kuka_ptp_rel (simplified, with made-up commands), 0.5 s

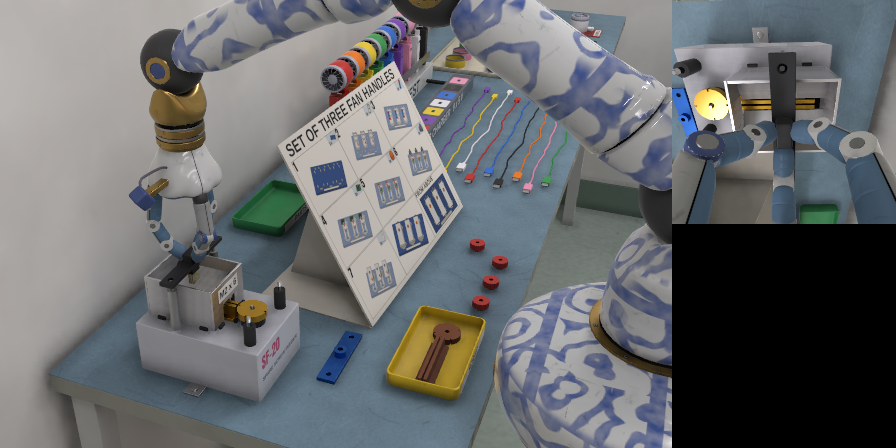R joints -3 49 0 68 -1 62 35, 642 30 171, 0 -1 -100, 86 -52 0, 13, tips 0 -15 146, 13 7 146, -12 7 146. Torso joints 589. Base. Camera 122 797 714, 33 -81 -49, -92 -38 0

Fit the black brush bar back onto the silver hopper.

PTP_REL {A1 -0.05, A2 0.78, A3 -0.03, A4 0.30, A5 0.02, A6 -1.08, A7 0.03}
GRIP(0.1)
SET_middle({middle_x -0.9, middle_y -0.1, middle_z 0.4})
